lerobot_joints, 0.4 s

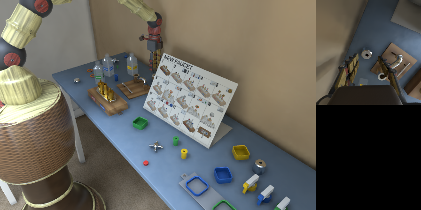R joints 0 42 23 64 0 51 63, 751 3 96, -1 0 -100, -89 -45 1, 64. Torso joints 280. Base. Camera -104 -1052 809, 52 62 -59, 77 -64 0
{"j1.pos": -0.2, "j2.pos": 42.5, "j3.pos": 23.4, "j4.pos": 63.7, "j5.pos": 0.1, "j6.pos": 50.8, "j7.pos": 63.2, "grip.pos": 48, "t1.pos": 280.3, "forward.pos": 0.0, "left.pos": 0.0, "turn_left.pos": 0.0}

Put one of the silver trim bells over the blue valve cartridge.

{"j1.pos": -0.1, "j2.pos": 44.7, "j3.pos": 23.6, "j4.pos": 62.3, "j5.pos": 0.1, "j6.pos": 49.1, "j7.pos": 62.1, "grip.pos": 48, "t1.pos": 280.4, "forward.pos": 0.0, "left.pos": 0.1, "turn_left.pos": 0.0}
